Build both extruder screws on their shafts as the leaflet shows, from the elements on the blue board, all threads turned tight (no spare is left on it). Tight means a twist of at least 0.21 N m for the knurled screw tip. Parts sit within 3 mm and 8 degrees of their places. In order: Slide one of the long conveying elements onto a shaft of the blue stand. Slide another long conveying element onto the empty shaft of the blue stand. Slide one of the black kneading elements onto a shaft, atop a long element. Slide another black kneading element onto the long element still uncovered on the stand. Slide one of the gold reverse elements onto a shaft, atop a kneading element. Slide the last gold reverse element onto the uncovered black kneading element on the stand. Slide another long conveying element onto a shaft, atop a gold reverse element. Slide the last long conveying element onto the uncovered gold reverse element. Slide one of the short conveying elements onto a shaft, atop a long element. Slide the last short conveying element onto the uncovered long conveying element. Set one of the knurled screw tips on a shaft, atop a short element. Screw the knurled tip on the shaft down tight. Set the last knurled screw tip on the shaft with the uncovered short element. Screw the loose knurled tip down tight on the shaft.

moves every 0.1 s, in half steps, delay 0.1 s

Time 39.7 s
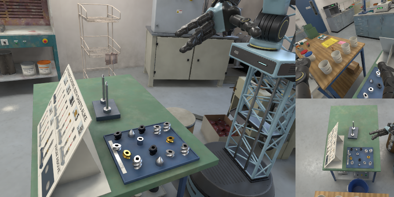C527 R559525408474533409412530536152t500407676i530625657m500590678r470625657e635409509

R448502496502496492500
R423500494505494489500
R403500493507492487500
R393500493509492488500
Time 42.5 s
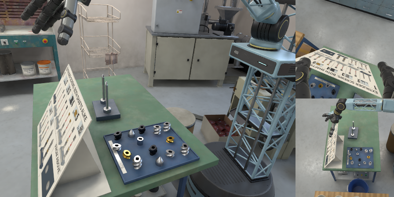C527 R437526396461583460430501571152t500407676i530625657m500590678r470625657e572472464

R494500499
R498500501500500502500
hold
R502498500
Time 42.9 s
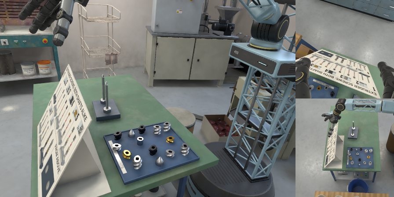C527 R435526395459582461431500572152t500407676i530625657m500590678r470625657e571474464

hold
hold
hold
hold
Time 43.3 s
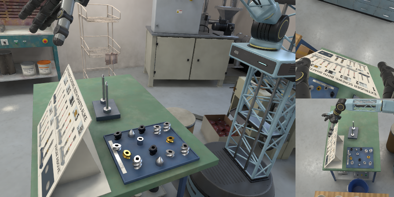C527 R435526395458582461431500572152t500407676i530625657m500590678r470625657e572473464

R508504502500504500500
R516510504500506498500
R524512504499506498500
R527516507500508498500
R545526511500512498500
